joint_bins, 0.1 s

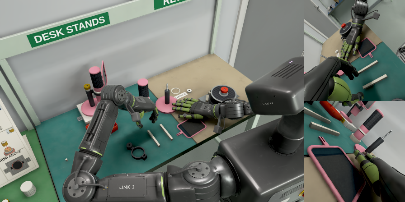R joints 53 32 -75 128 16 -68 51, 421 20 764, 31 16 -94, 72 60 34, 30, tips 56 104 75, 26 143 97, 4 155 100, -17 145 98, -40 122 85. L joints 72 69 -54 112 112 -79 -35, 395 239 890, 1 0 -100, -21 98 0, 37, tips 15 -21 124, 24 -73 126, 6 -73 125, -10 -41 66, -22 -39 59. Torso joints 257. Base. Camera -218 433 1647, 67 -24 -71, -38 -92 -4

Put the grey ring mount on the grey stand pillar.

128 128 128 128 128 128 128 41 128 128 128 128 129 128 128 128 128 128 128 128 128 128 128 121 145 128 133 127 139 132 98 128 128 128 128 128 128 128 128 128 128 128 128 128 128 128 128 128 128 128
